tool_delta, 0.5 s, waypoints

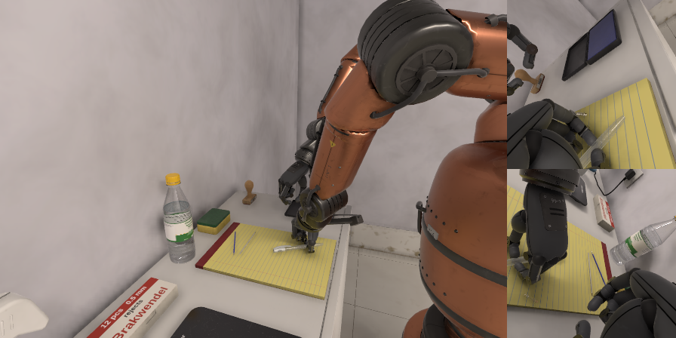R 99 343 706, 0 100 0, -86 0 -51, 7, tips 15 26 91, 15 53 92, 5 37 62, -9 34 56. L 120 420 607, 0 100 1, 20 1 -98, 1, tips 15 -28 90, 16 -47 91, 5 -36 60, -9 -34 53. Camera 425, -1 32 95, 100 3 0

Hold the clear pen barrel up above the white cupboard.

R500500500500500500499t500500500i500500500m500500500r500500500 L500500493500500500499t500498499i500502499m500500497r500499497
